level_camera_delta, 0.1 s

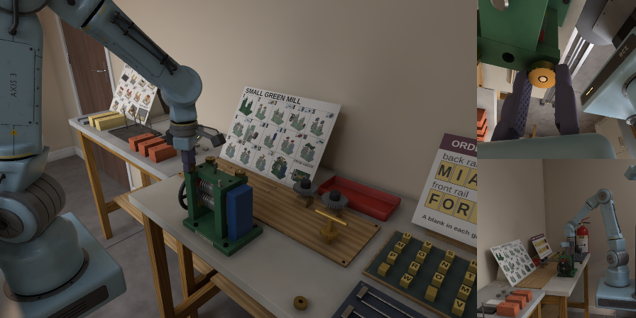R -130 337 682, -1 100 0, -23 0 -97, 25. Base. Camera 1369, 0 42 91, 100 1 0

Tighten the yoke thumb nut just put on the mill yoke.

R495500502500550500490 B500500500
